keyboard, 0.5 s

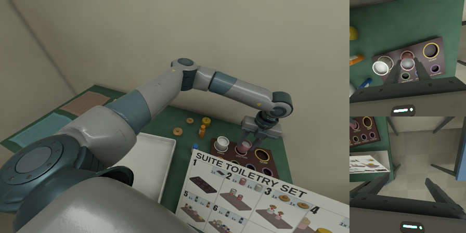R 570 229 -123, 0 100 0, 82 0 -57, 128. L 341 523 310, 0 100 0, 92 0 -39, 45. Base. Head 34 46. Camera 602, 0 72 70, 100 0 0

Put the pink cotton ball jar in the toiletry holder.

L> f23 x6
